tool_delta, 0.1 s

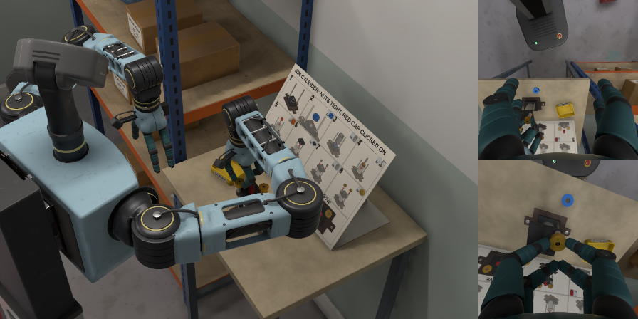R 20 1125 1108, 5 100 6, -73 0 68, 19, tips 19 -18 130, 19 17 130, -19 6 127, -19 -6 127. L -202 1023 1102, 0 100 0, -48 0 88, 112, tips 19 66 131, 19 -66 131, -19 -66 131, -19 66 131. Base. Camera 1255, 0 69 72, 100 -1 0

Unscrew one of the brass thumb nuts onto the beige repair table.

R504512499494500424485t500514495i500477490m500490495r500510495 L500500500 B500500500
